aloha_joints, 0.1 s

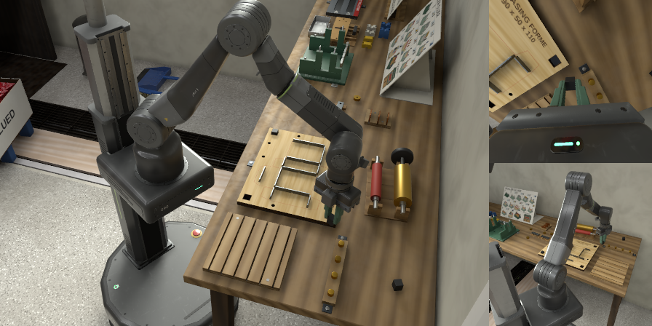R joints -29 46 78 0 56 -65, 573 204 60, 1 0 -100, 100 6 1, 19. Torso joints 474. Base. Camera 1048 -541 1039, -55 49 -68, 67 74 0
[-0.498, 0.798, 1.360, -0.003, 0.976, -1.127, 0.17, 0.474, 0.000, 0.000, 0.000]

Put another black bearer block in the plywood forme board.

[-0.513, 0.707, 1.541, 0.007, 0.892, -1.223, 0.00, 0.474, 0.000, 0.000, 0.000]
